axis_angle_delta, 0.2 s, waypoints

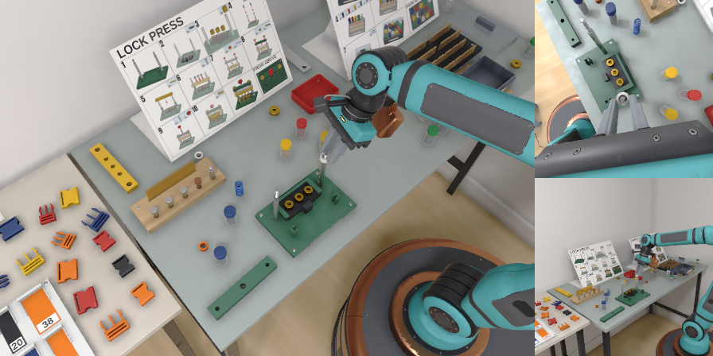R 463 -45 139, 21 29 -93, 81 -58 0, 21. Camera 304 525 949, 26 -47 -84, -88 -48 0

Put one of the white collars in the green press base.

position: 0.0 -0.1 -2.2; rotation: -0.60 0.11 -0.80 0.1; gripper: 0.0
